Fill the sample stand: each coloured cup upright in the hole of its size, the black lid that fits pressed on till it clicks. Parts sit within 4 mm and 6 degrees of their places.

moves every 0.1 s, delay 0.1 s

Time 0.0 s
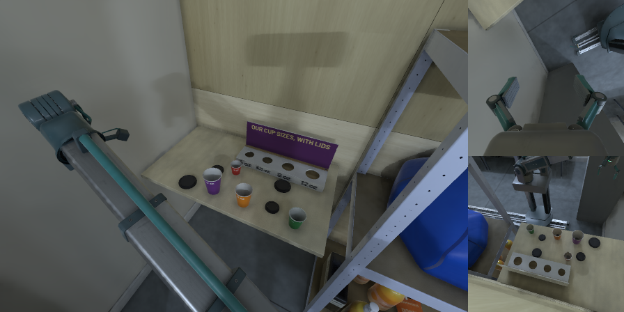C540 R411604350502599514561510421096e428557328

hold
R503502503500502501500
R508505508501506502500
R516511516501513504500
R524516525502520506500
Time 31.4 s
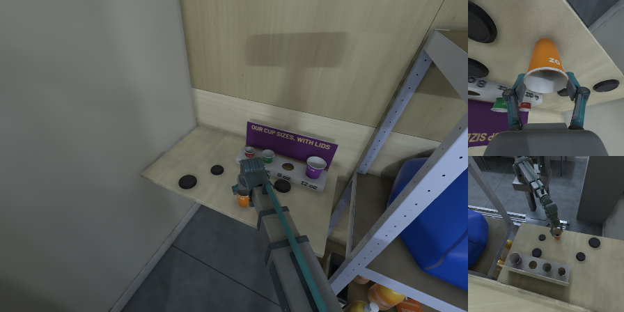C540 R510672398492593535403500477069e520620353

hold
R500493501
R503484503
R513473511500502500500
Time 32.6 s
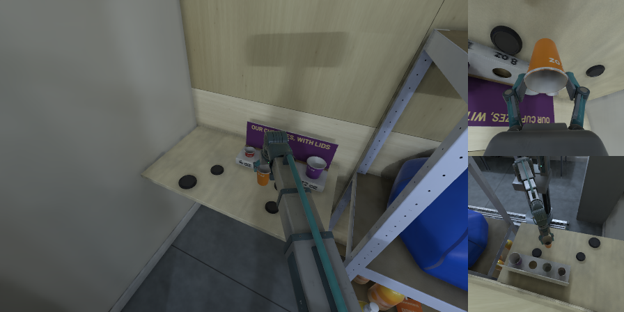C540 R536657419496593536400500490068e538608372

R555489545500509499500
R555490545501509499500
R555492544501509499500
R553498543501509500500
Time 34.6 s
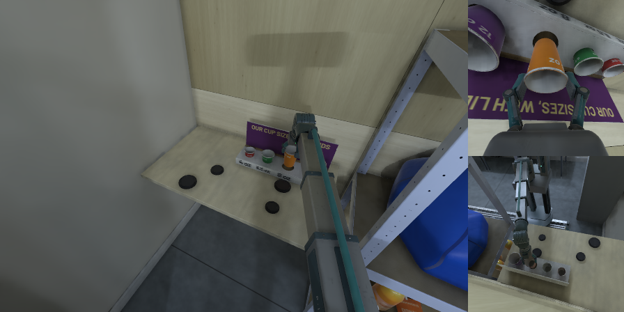C540 R571657447504593536401500511068e566607402

R499521500
R500522500
R500521500
R500519500
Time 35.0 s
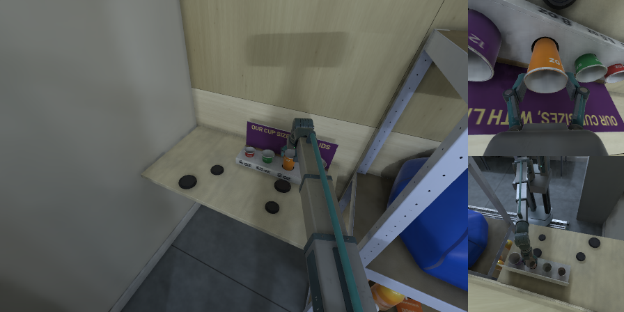C540 R570663447504593536401500511068e566612402

R500517499501500500528
R500512500
hold
R500502500
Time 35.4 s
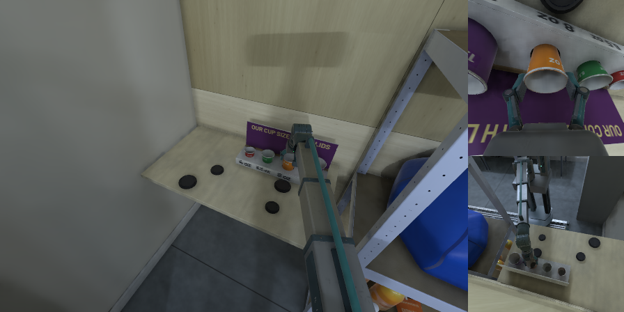C540 R570669447504593536401500511069e566617402

hold
hold
hold
hold
R500492499
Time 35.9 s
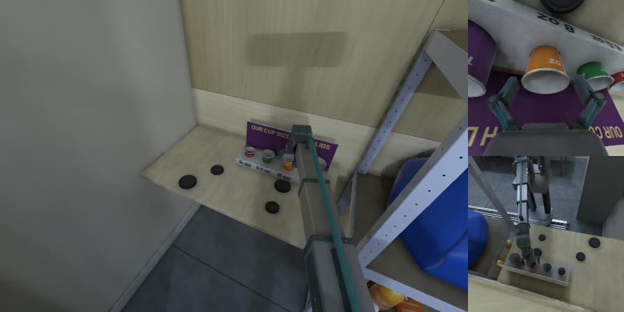C540 R570670447504593537401500511096e566618402

R499483496500500500496
R493479482500499500500
R487483466
R482496452500498500500
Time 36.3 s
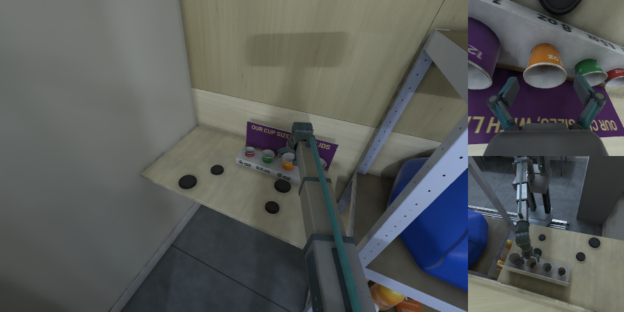C540 R569665444504593537401500510094e565614400

R479510445500498500500
R480524447500498500500
R482533453500498500500
R487533466
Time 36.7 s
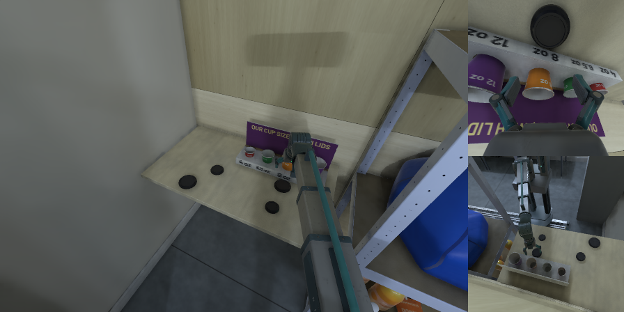C540 R563668428503593537400500508092e560616384

R492528478
R496518488500499500500
hold
R499503498
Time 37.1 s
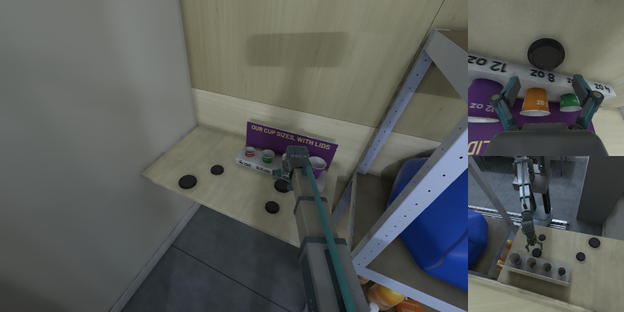C540 R560677420503593537400500507092e557624375

hold
hold
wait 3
R500508501
R500517503
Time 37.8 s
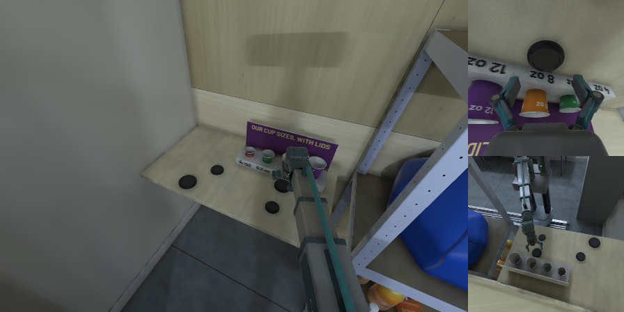C540 R560677420503593537400500506092e557624374

R500523504
R500525505
R500522504
R500519503
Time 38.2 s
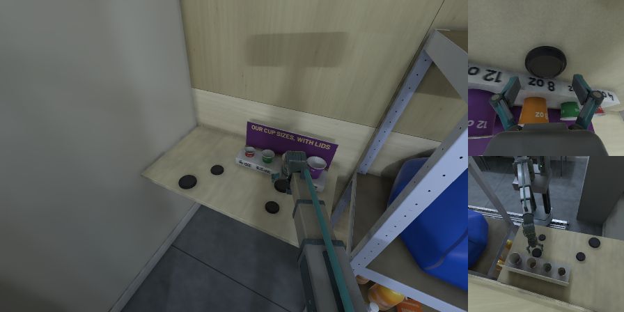C540 R560684422503593537400500506092e557630375

R500513502
hold
hold
hold
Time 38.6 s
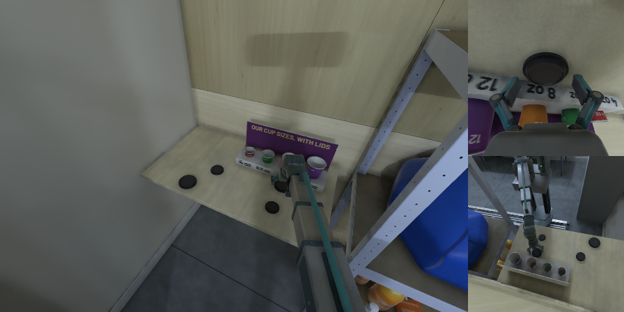C540 R560688422503593537400500506092e557634376

hold
R500500500500500500465
hold
hold
hold
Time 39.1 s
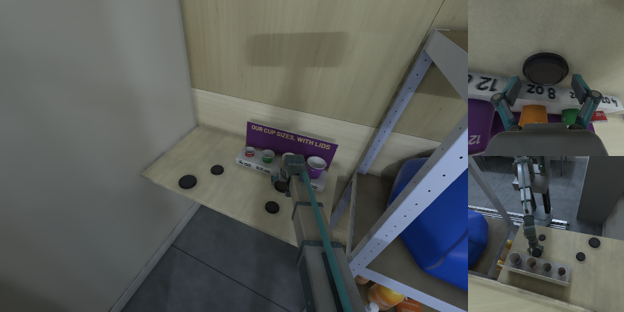C540 R560688422503593537400500506085e557634376

hold
hold
hold
hold
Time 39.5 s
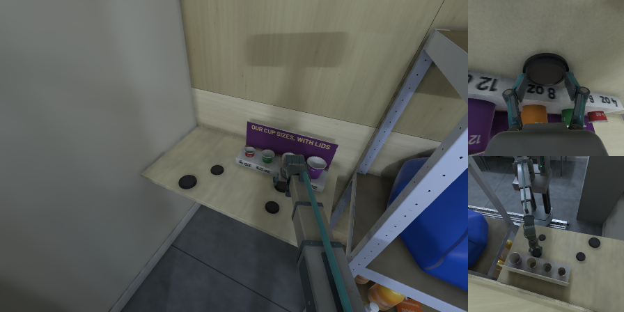C540 R560688422503593537400500507068e557634376

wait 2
R500492500
R500482500
R500467500
R500454500
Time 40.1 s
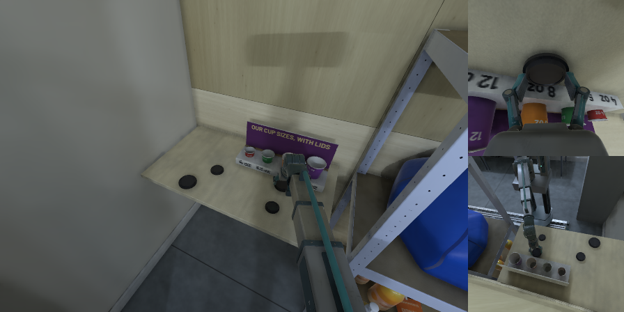C540 R560686422503593537400500506068e557632376

R501444501
R502438504
R505438511
R508441521500501500500
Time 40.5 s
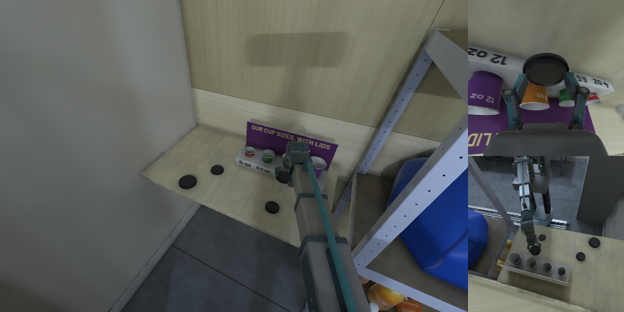C540 R560670423503593537400500506068e557618377

R514453535
R519468546500502500500
R521485552500503500500
R521499551
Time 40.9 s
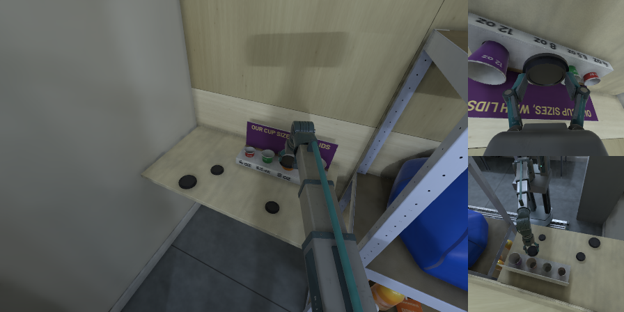C540 R564654432503593537400500507068e560604386

R516508541500502500500
R511512528
R506510515
hold
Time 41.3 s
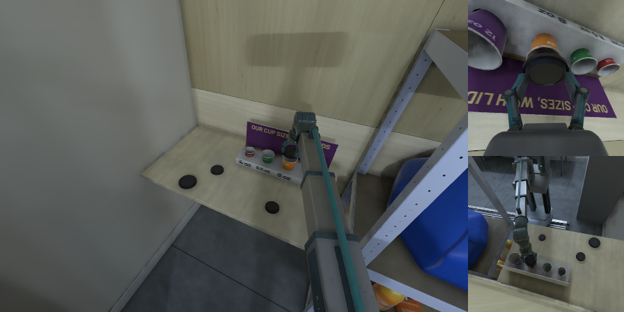C540 R570654446504593536400500510068e565604400

hold
hold
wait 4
R500507500
R500513500
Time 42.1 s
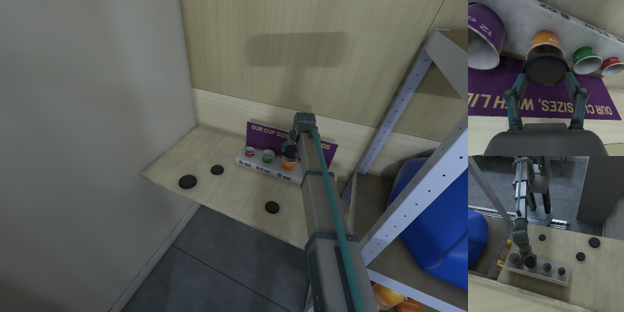C540 R571656447504593537401500510068e566606402

R500517501
R500516501
R500514500
R500512500
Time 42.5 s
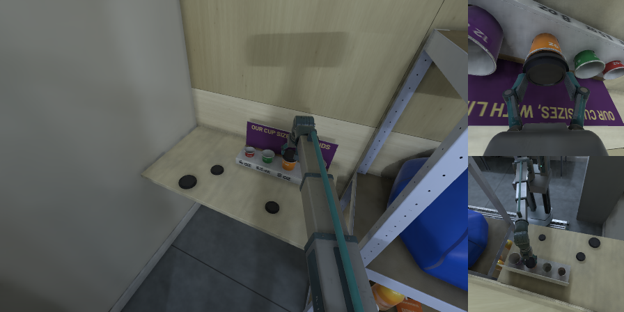C540 R571660448504593537401500510068e566609402

R500510500
R500509500
R500509500
R501510500
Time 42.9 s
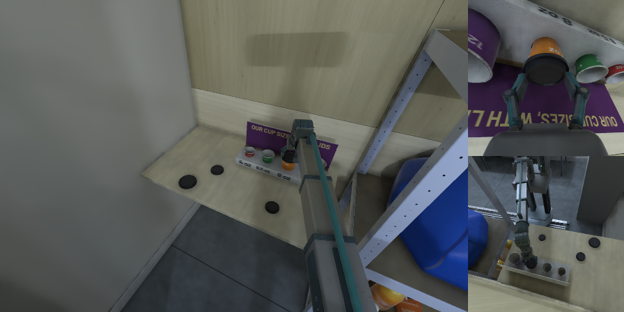C540 R570663448504593537401500510068e566612402

hold
hold
hold
R501505501
R501501501500500499523
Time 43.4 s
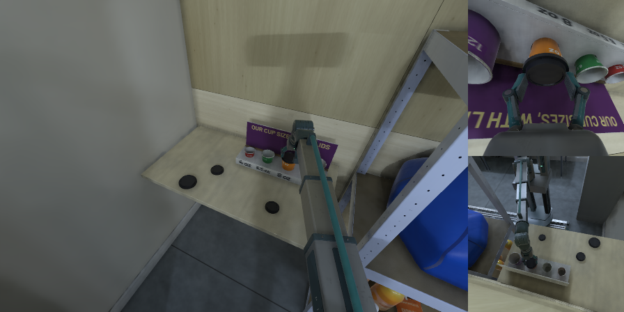C540 R571664448503593537401499510068e566613402

R500500501
hold
R500499500
hold
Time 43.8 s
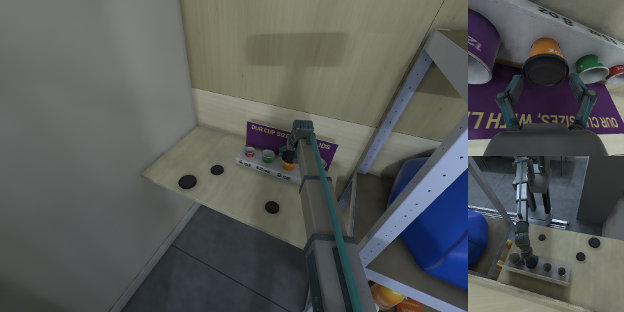C540 R571664448504593537401500510089e566613402

hold
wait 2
R499491499
R498484496500500500482
R492480482
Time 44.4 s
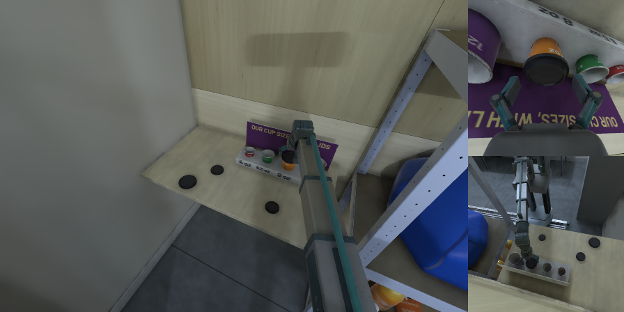C540 R571663448504593537401500510091e566612402

R485483466500498500500
R477493451499497500500
R473504443499496500500
R472512440500496500500
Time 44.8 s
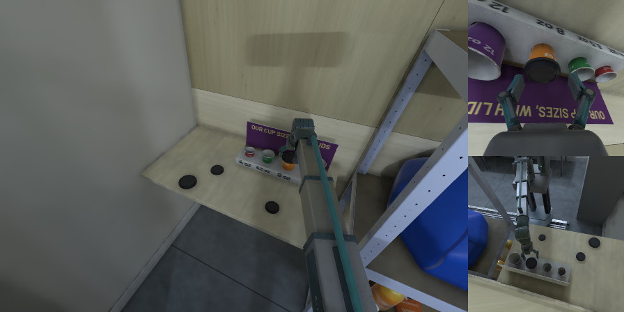C540 R567658439504593537400500509074e562608393

R472516439500496501500
R472518438500496501500
R471519438499496500500
R471520438499496500500
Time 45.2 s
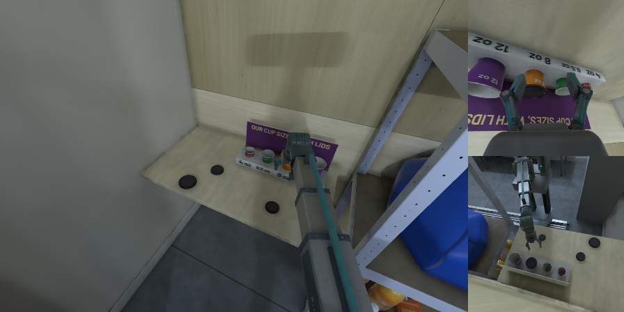C540 R558662419502593537400500504073e555612373

R472521439499496500500
R474523443500496500500
R477525448500497500500
R481523460500497501500
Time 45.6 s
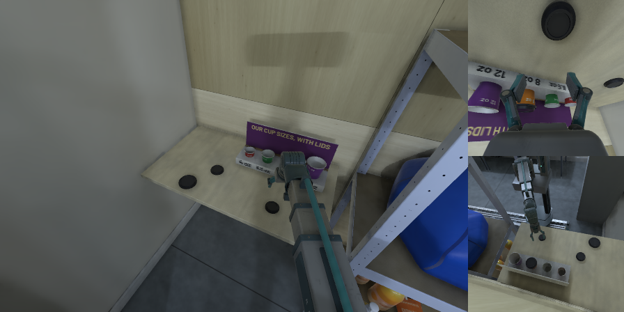C540 R548669400500593537400500500073e548618354

R487519472
R493513484
hold
hold
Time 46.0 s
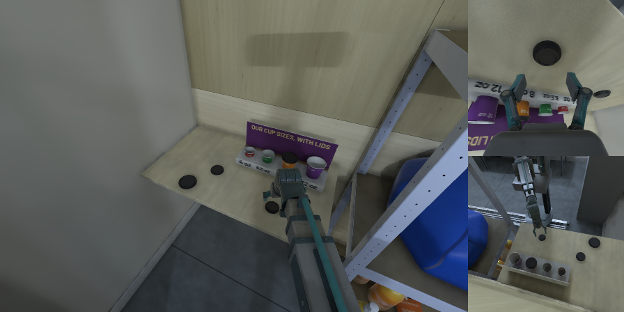C540 R544676389499593537400500497073e545623343

R499500499
hold
hold
R500500500
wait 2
R500508502
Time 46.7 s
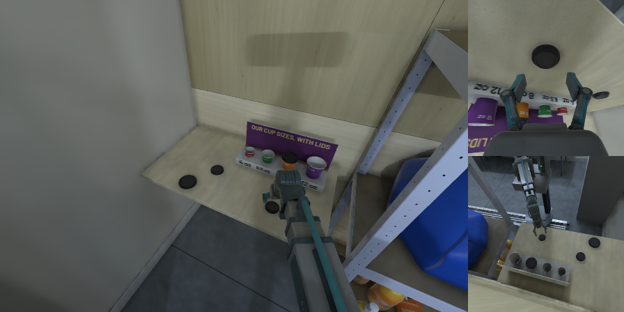C540 R543676388498593537400499497073e545624342

R500516503
R499523504
R499525504499500499500
R499523504
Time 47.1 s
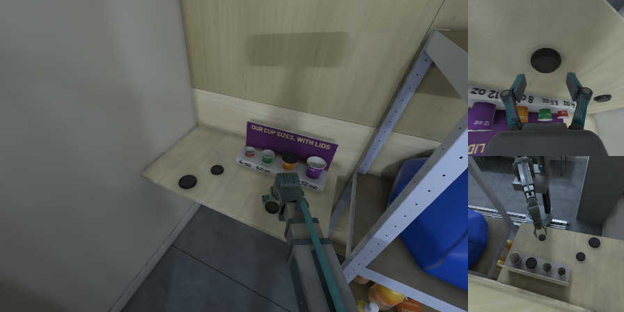C540 R543681389498593537400499497073e545627343

R500519503
R500512502500500500500
R500506501
hold
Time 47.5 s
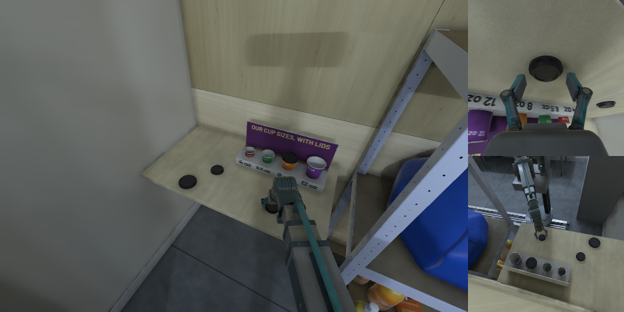C540 R543687390499593536400500497073e544632344

hold
hold
R500500500500500500466
hold
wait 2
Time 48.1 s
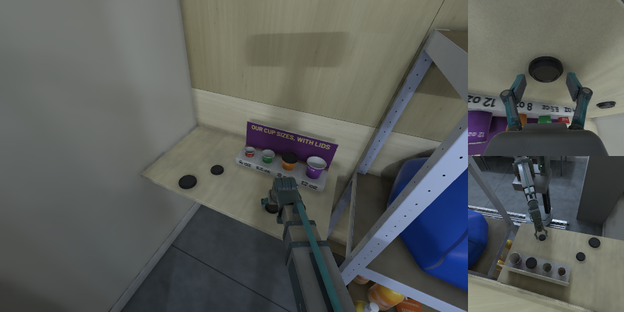C540 R543687390499593537400500497073e544633344

hold
hold
hold
hold
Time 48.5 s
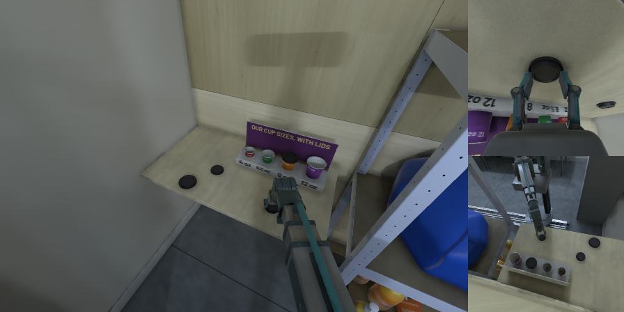C540 R543687390499593537400500497050e544633344

hold
hold
R500492501
R499483503
R496472514500499500500
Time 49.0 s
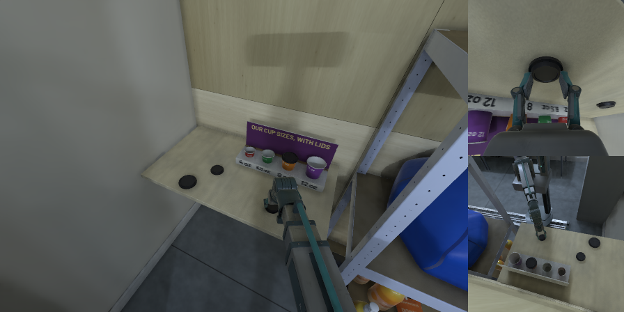C540 R543687390499593537400500497050e544632345

R493466528
R489467543
R486471554500499500500
R484476561500498500500
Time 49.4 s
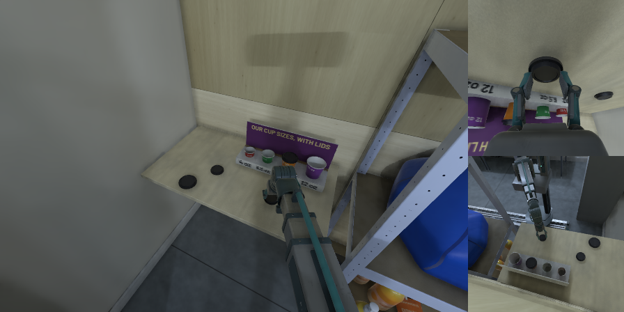C540 R541677397499593536400500496050e543624352

R484479564
R483481565500498500500
R483482565
R483482565501498500500
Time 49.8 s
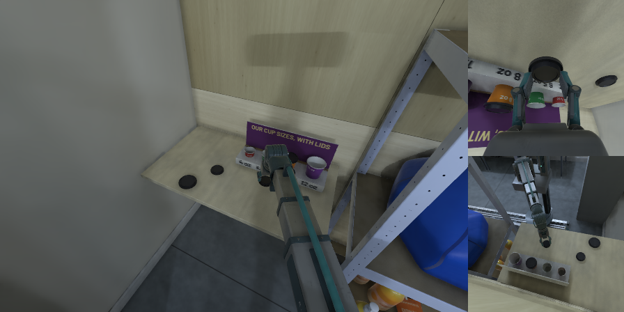C540 R536670417498593536400500495050e538618372

R483482565501498500500
R483482565
R483482565500498500500
R483484565500498500500
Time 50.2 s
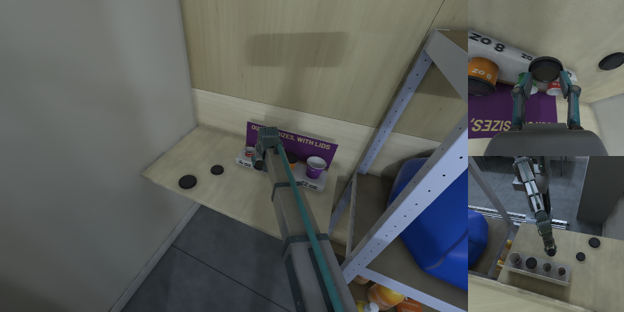C540 R530664438498593536400500493050e534613393

R483486565500498500500
R483493562500498500500
R485500558
R488507545
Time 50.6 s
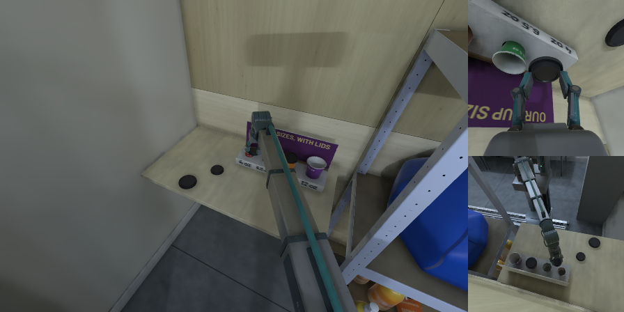C540 R525660459497593536400500490050e529609414

R492511532501499501500
R495509518
R498505508
hold
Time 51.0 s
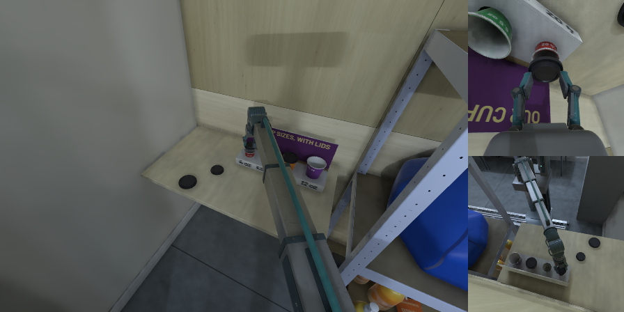C540 R522662471496593536401500489050e527611426

hold
hold
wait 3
R500507500
R500514500
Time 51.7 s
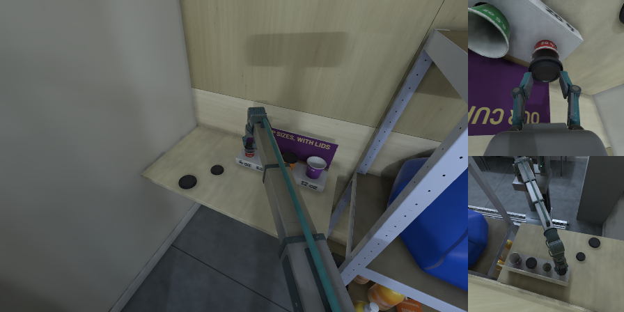C540 R522663472496593536401500489050e527611427

R501517500
R501517501
R501513500
R500511500
